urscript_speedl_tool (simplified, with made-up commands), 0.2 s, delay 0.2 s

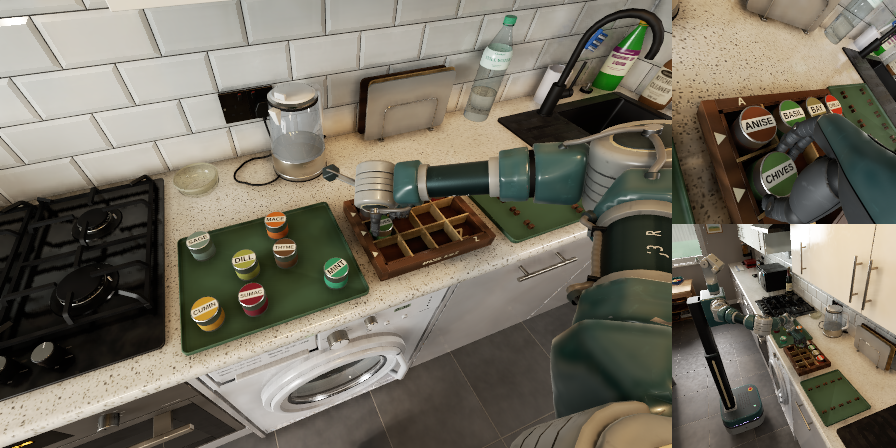R 107 540 477, 0 100 -2, 52 1 85, 45, tips 15 16 124, 24 76 126, 6 76 125, -10 42 56, -22 41 51. Base. Head -20 49. Camera 1507, 0 75 66, 100 0 0

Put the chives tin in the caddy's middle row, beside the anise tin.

speedl(in_tool([0.000, 0.000, 0.000, 0.00, 0.00, 0.00]), a=5)
rq_move(100)
set_thumb([0.000, -0.026, 0.000])
set_index([0.000, 0.024, 0.000])
set_middle([0.000, 0.025, -0.001])
set_ring([0.001, -0.006, 0.007])
set_little([0.000, 0.000, 0.000])
set_base([0.000, 0.000, 0.00])
set_head([0.00, 0.00])
